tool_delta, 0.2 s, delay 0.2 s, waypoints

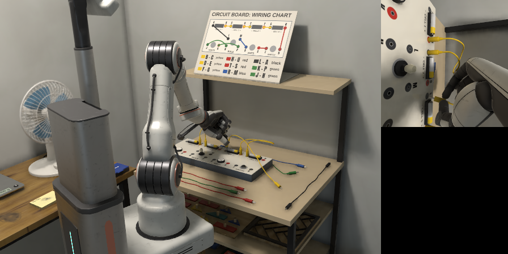R 138 693 1706, 71 71 0, 0 0 100, 0, tips 25 53 155, 26 80 157, 9 64 90, -15 61 81, -31 59 73. Camera 1519, -2 34 94, 100 5 0

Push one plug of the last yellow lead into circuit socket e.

R501500510499500500500t500505498i501495497m500500500r500500500l501500500
